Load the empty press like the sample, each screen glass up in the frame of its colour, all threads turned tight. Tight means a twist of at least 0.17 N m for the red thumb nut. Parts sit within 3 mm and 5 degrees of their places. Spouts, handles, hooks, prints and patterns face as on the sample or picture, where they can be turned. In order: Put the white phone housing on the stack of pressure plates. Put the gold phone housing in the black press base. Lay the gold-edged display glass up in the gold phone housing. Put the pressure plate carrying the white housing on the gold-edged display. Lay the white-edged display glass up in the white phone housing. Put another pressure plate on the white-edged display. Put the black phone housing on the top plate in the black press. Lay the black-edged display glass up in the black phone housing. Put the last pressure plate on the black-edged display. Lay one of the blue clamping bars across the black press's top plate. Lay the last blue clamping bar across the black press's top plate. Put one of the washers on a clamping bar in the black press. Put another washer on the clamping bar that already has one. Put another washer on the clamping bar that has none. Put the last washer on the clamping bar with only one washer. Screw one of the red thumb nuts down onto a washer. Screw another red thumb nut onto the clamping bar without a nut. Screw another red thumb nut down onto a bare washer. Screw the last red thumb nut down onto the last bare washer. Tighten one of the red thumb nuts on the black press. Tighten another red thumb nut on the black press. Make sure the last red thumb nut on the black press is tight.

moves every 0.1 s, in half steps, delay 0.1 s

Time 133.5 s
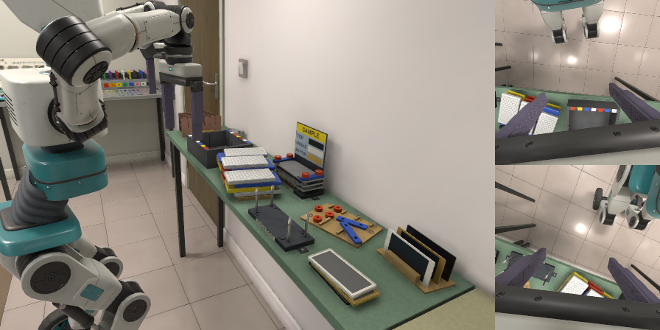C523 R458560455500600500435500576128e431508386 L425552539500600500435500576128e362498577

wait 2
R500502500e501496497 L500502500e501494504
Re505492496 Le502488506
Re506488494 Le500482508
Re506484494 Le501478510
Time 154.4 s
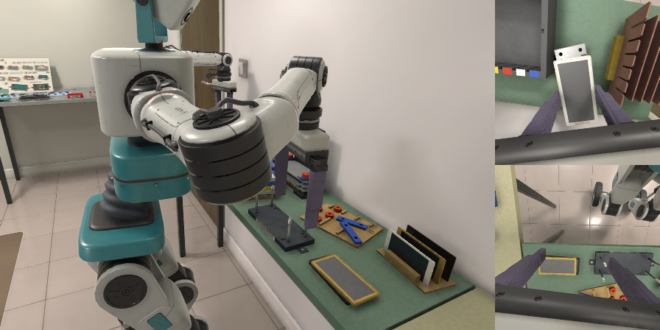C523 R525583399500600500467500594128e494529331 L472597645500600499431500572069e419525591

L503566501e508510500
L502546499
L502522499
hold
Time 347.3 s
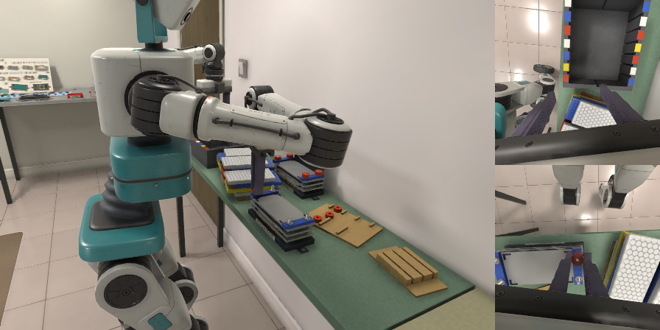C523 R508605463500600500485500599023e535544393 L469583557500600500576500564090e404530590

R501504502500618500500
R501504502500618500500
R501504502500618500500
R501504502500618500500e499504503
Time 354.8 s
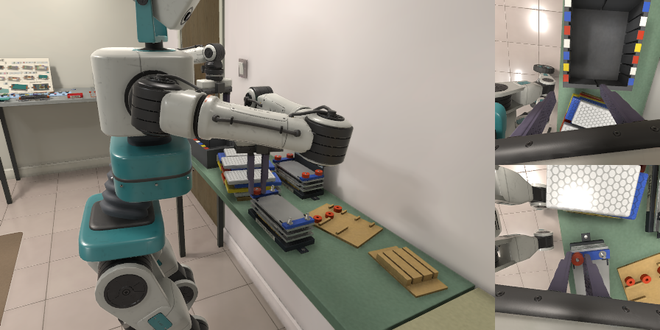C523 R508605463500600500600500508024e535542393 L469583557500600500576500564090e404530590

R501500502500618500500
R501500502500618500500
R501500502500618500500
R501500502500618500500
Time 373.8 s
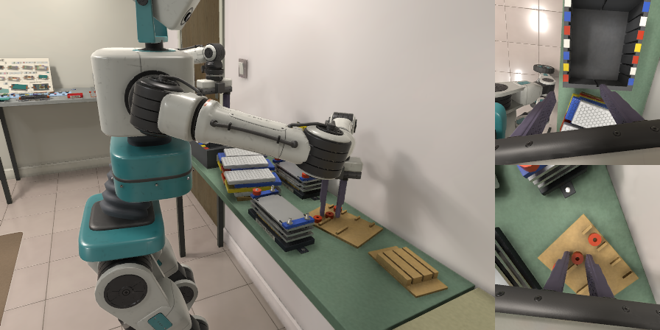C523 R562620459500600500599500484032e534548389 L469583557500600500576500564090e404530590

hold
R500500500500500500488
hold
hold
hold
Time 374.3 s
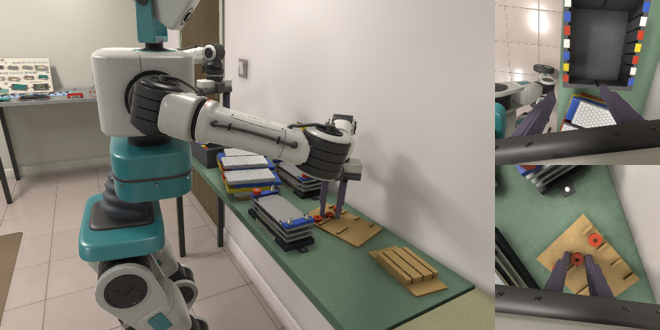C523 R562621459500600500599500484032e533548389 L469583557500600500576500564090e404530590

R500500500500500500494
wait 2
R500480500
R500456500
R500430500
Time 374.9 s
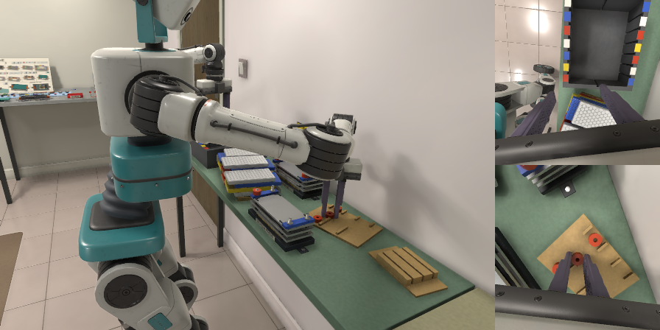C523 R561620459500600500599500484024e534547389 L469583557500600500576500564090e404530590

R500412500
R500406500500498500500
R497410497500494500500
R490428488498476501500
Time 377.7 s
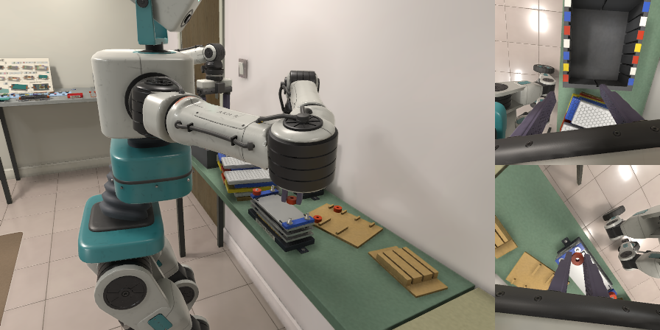C523 R527592424500600500405500530024e517535350 L469583557500600500576500564090e404530590

R503542501
R503528501
R500518500
R500510500
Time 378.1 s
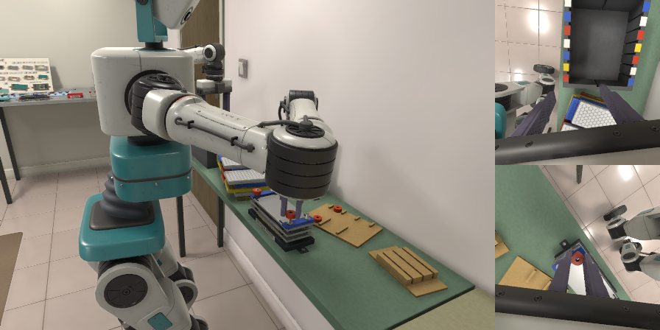C523 R528602424500600500405500531024e517537350 L469583557500600500576500564090e404530590

hold
hold
hold
hold
R500504500
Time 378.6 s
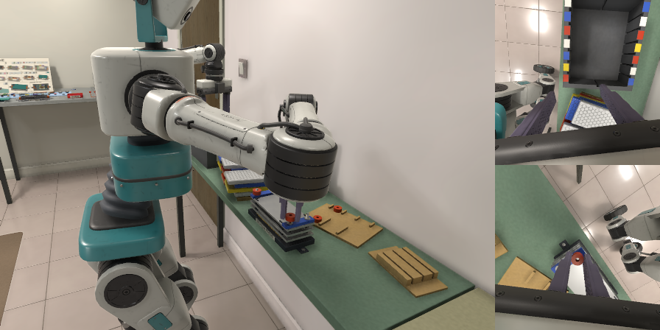C523 R528603424500600500405500531024e517538350 L469583557500600500576500564090e404530590

R500508500
R500510500
R500510500500506500500
R503506501499532498500
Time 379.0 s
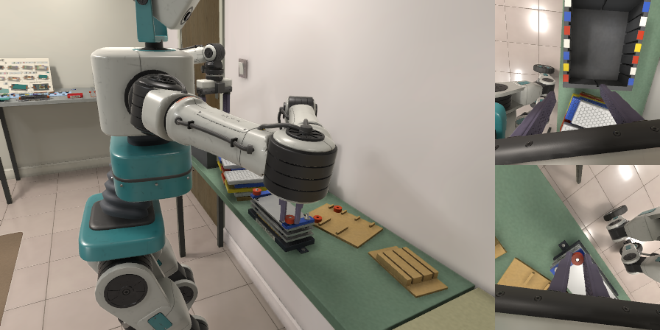C523 R527605424500600500405500531024e517538350 L469583557500600500576500564090e404530590

R503504501500564500500
R503504501500592500500
R502504499499610498500
R502504499499616498500e500498500
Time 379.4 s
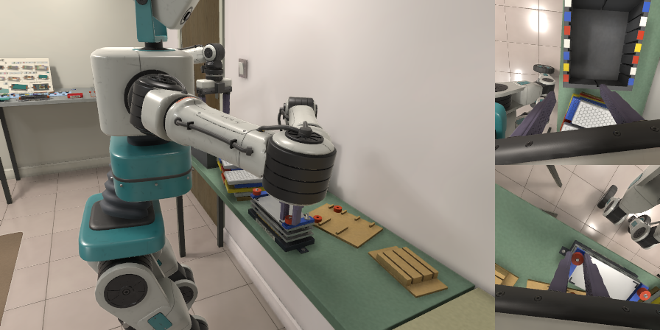C523 R527605424500600500433500575024e517539350 L469583557500600500576500564090e404530590

R502504499499618498500
R502504499499620498500
R502504499498620501500
R503504501498618501500
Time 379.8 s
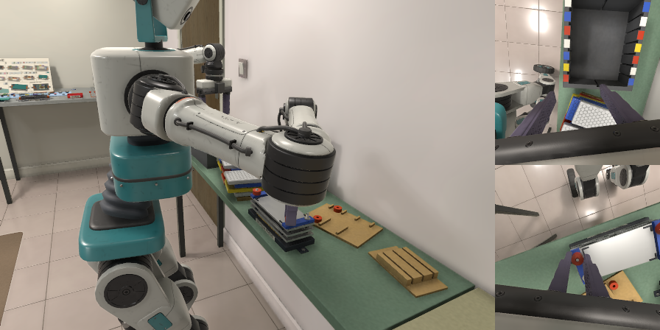C523 R527605424500600500515500599024e516539349 L469583557500600500576500564090e404530590

R503504501498618501500
R501504502498618501500
R501504502498618501500e503500501
R501504502498618501500
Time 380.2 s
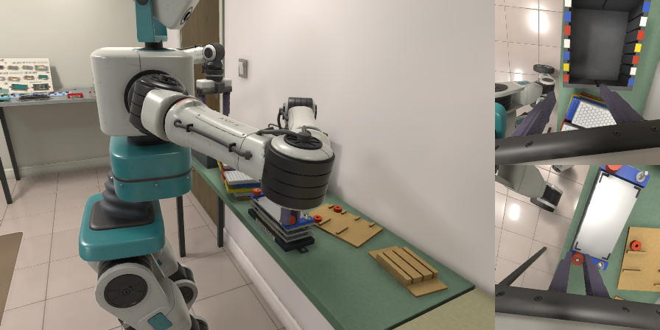C523 R527605424500600500586500552024e516541349 L469583557500600500576500564090e404530590

R501504502500620500500
R503504501500620500500
R503504501500618500500
R503504501500618500500e499500498
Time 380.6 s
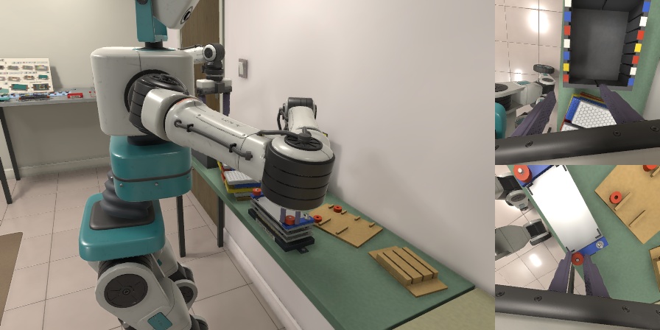C523 R527605424500600500594500467024e516541349 L469583557500600500576500564090e404530590

R503504501500618500500
R503504501500618500500
R503504501500620500500
R503504501500620500500
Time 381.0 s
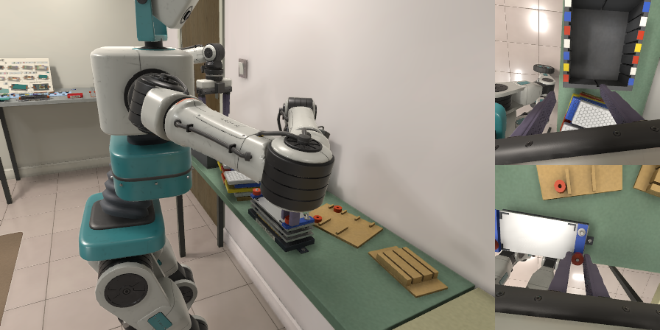C523 R527605424500600500535500406024e516541349 L469583557500600500576500564090e403529590

R503504501500618500500e501502502
R503504501500618500500
R503504501500620500500
R503504501500620500500
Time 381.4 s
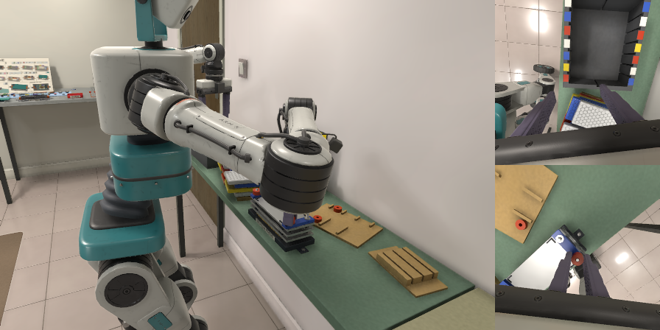C523 R527605424500600500450500413024e516542349 L469583557500600500576500564090e403529590

R503504501500616500510e503498503
R503504501500602500507
R503504501500580500500
R503504501500542500500
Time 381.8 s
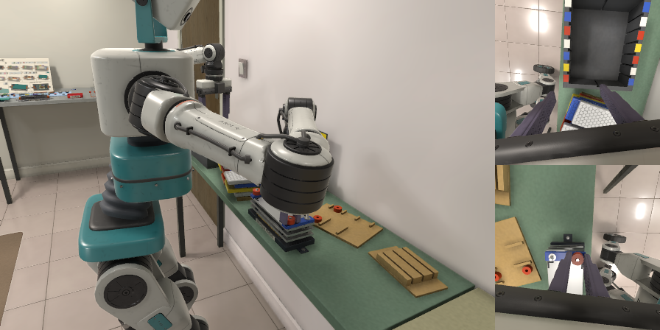C523 R527605424500600500403500475028e516542349 L469583557500600500576500565090e404530590

R500502500498502501500
R498498501500464500500
R500498500500434500500
R500500500500408500500
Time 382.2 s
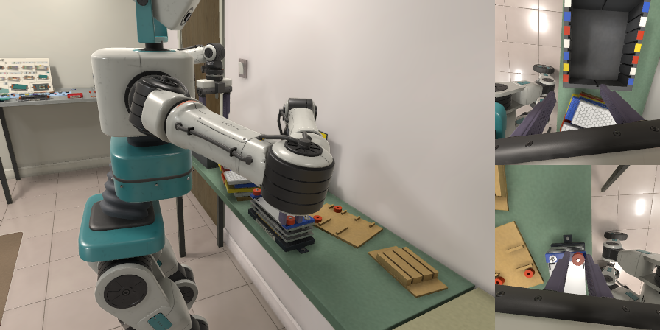C523 R528605424500600500405500468031e516543350 L469583557500600500576500565090e404530590

R500500500500392500500
R498500501500386500500
R500500500500384500500e499494498
R500500500500384500500
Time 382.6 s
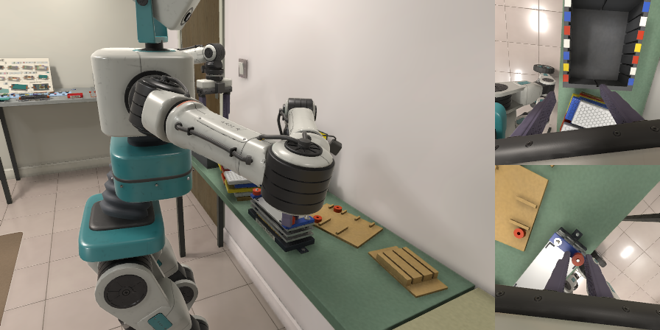C523 R528605424500600500457500410031e516543350 L469583557500600500576500564090e404530590

R500500500500384500500
R499500498500384500500
R500500500500384500500
R500500500501384502500e502490499
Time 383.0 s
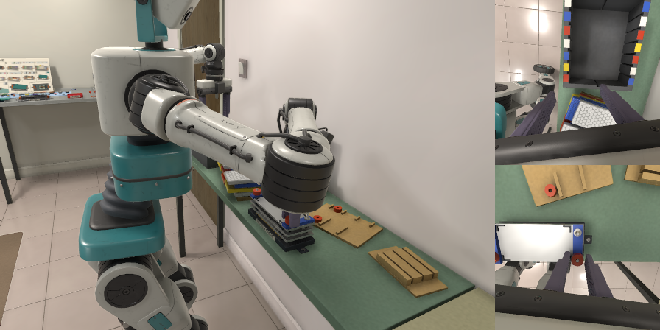C523 R528605424500600500542500409031e516542350 L469583557500600500576500564090e404530590

R500500500501384502500
R500500500500384500500
R500500500500384500500
R500500500500384500500
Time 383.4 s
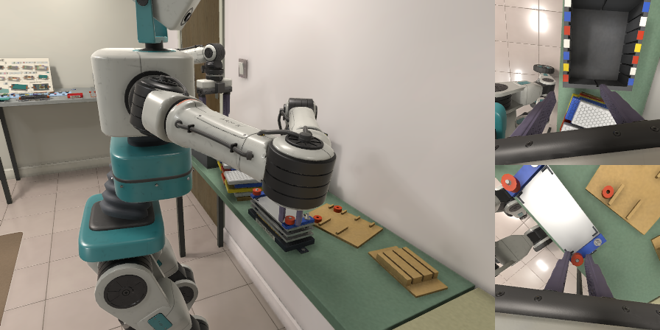C523 R527605424500600500596500473031e517541350 L469583557500600500576500565090e404530590

R500500500500384500500
R500500500500384500500
R500500500500384500500e499492496
R500500500500384500500
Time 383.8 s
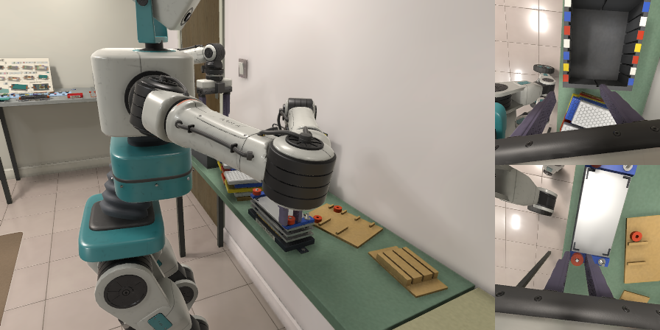C523 R527605424500600500582500557031e517541350 L469583557500600500576500564090e404530590

R502500499500384500500
R500500500501384502500
R500500500501384502500
R500500500500384500500
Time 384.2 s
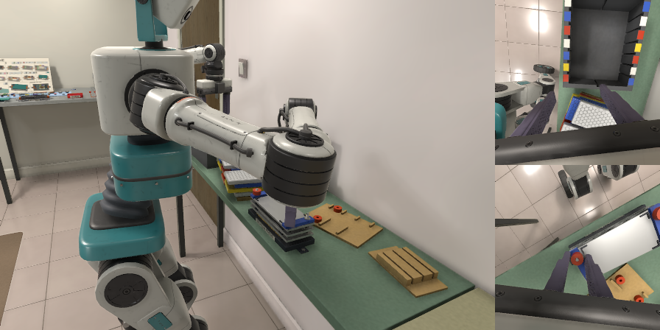C523 R528605424500600500510500600031e516540350 L469583557500600500576500564090e404530590

R500500500500384500500e503492501
R500500500500384500500
R500498500500386500500
R500498500500400500500
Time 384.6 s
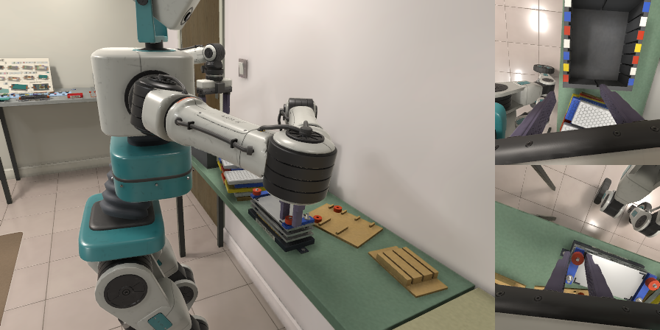C523 R528605424500600500430500572031e517539350 L469583557500600500576500565090e404530590

R500500500500420500489
R500502500500450500500
R500500500500478500500
R500500500500494500500
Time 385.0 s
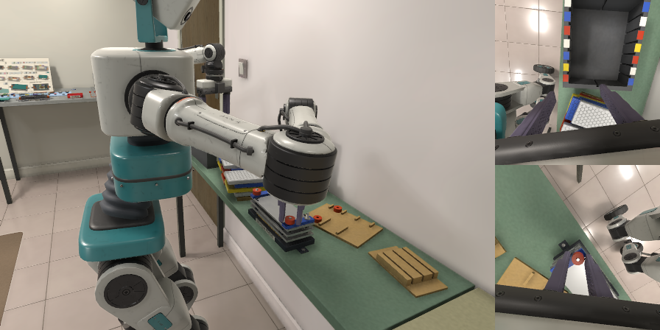C523 R527605424500600500404500529023e517539350 L469583557500600500576500564090e404530590

hold
hold
R502500499499500498496
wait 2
R502500499499532498500
R502500499499568498500
R502500499499594498500e499498498
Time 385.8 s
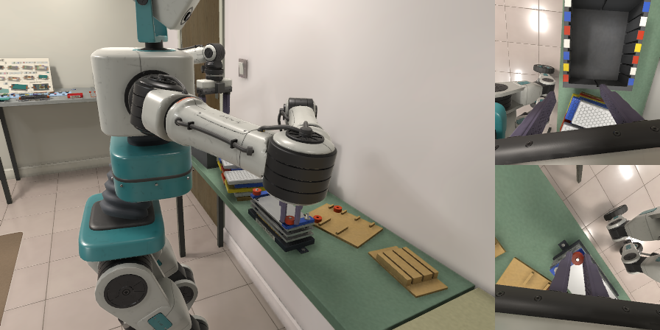C523 R527605424500600500407500536023e517539350 L469583557500600500576500564090e404530590

R500500500499608498500
R500500500497616499500
R500500500498618501500
R500500500498618501500e503498501
